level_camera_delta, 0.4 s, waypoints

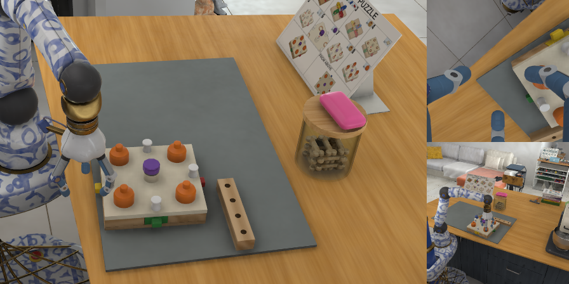R -179 978 1010, 0 100 -1, 80 0 60, 70, tips 0 -43 147, 37 22 146, -37 21 147. Base. Camera 1152, 6 64 77, 100 -9 0

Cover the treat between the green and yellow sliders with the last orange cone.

done
